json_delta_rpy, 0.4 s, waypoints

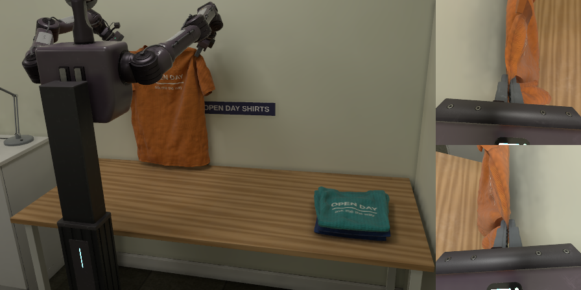R 742 -193 636, 35 57 -74, 91 0 43, 3. L 740 184 635, 35 -57 -74, -90 0 -43, 3. Base. Camera -1365 -912 938, 90 27 -33, 27 -96 -5

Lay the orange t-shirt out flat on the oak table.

{"right": {"position": {"x": -130.3, "y": -1.1, "z": -76.0}, "rotation": {"roll": -2.3, "pitch": 5.3, "yaw": -1.0}, "grip": 0.00}, "left": {"position": {"x": -129.4, "y": 0.1, "z": -74.4}, "rotation": {"roll": 2.4, "pitch": 5.3, "yaw": 1.0}}, "base": {"forward": 0.0, "left": -0.2, "turn_left": 0.0}}
